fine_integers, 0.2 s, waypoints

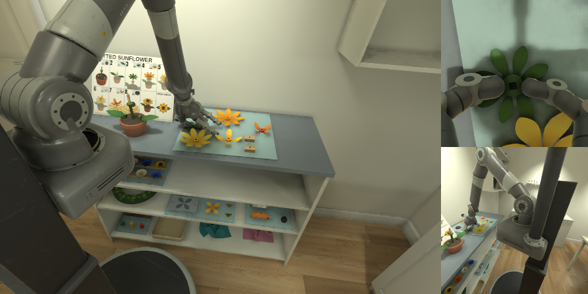R 629 34 14, 38 2 -92, 20 -98 6, 18, tips 0 -23 158, 30 118 163, 0 18 160, -30 119 162. Base. Camera -149 -453 608, 72 31 -62, 44 -90 5
62907,3358,1447,30396,3288,6107,1809,0,-2321,15782,3034,11774,16295,0,1818,15977,-3034,11894,16184,0,0,0

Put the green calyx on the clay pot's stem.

62915,3366,2235,30415,3289,6109,301,0,-1821,15582,3034,10974,16895,0,1118,15677,-3034,11094,16784,0,1,6
